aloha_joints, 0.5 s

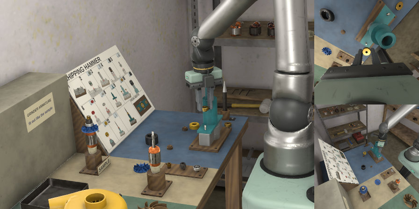R joints 100 8 74 131 -10 47 -150, 334 -166 149, -1 0 -100, -76 -65 0, 25. Torso joints 515. Camera -136 1357 757, 36 -86 -35, -93 -36 -7
[1.738, 0.132, 1.286, 2.295, -0.171, 0.825, -2.617, 0.23, 0.515]

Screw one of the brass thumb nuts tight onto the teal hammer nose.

[1.573, 0.282, 1.164, 2.346, -0.390, 0.723, -2.496, 0.00, 0.516]
